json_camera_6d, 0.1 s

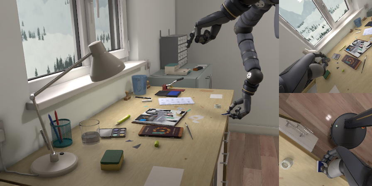R 469 102 1416, -75 50 43, 55 83 0, 9, tips 15 36 124, 24 60 125, 6 59 125, -10 40 66, -22 39 60. L 212 -142 912, -13 93 35, 82 30 -49, 0, tips 32 -78 95, 29 -110 121, 5 -40 64, -10 -38 59, -22 -37 55. Camera 474, -4 -97 -24
{"right": {"position": [0.469, 0.102, 1.416], "rotation": [0.357, -0.240, 0.903, 0.550, 0.835, 0.004], "gripper": 0.009, "thumb": [0.015, 0.036, 0.124], "index": [0.024, 0.060, 0.125], "middle": [0.006, 0.059, 0.125], "ring": [-0.010, 0.040, 0.066], "little": [-0.022, 0.039, 0.060]}, "left": {"position": [0.212, -0.142, 0.912], "rotation": [0.558, -0.220, 0.800, 0.819, 0.301, -0.488], "gripper": 0.000, "thumb": [0.032, -0.078, 0.095], "index": [0.029, -0.110, 0.121], "middle": [0.005, -0.040, 0.064], "ring": [-0.010, -0.038, 0.059], "little": [-0.022, -0.037, 0.055]}}

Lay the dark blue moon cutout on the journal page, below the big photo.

{"right": {"position": [0.470, 0.100, 1.416], "rotation": [0.357, -0.239, 0.903, 0.543, 0.840, 0.008], "gripper": 0.001, "thumb": [0.015, 0.038, 0.124], "index": [0.024, 0.055, 0.125], "middle": [0.006, 0.053, 0.125], "ring": [-0.010, 0.040, 0.065], "little": [-0.021, 0.039, 0.060]}, "left": {"position": [0.212, -0.142, 0.912], "rotation": [0.558, -0.220, 0.800, 0.819, 0.301, -0.488], "gripper": 0.000, "thumb": [0.032, -0.078, 0.095], "index": [0.029, -0.110, 0.121], "middle": [0.005, -0.040, 0.065], "ring": [-0.010, -0.038, 0.058], "little": [-0.022, -0.037, 0.055]}}
